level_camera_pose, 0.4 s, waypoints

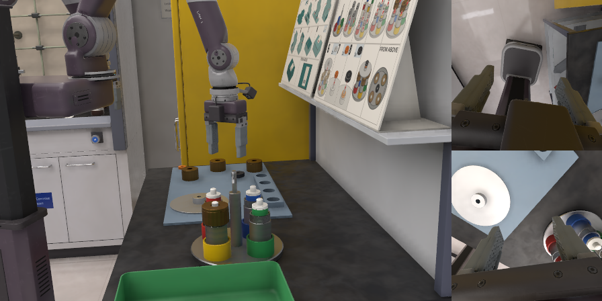R -8 267 1129, 0 100 -1, 81 0 -59, 73. L -429 211 1628, 0 100 0, 96 0 -29, 94. Base. Camera 442, -1 23 97, 100 4 0
R498567532500600499581500441073 L393553657500600500596500471094 B500500500

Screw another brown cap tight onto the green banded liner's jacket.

R492575564500600500598500482073
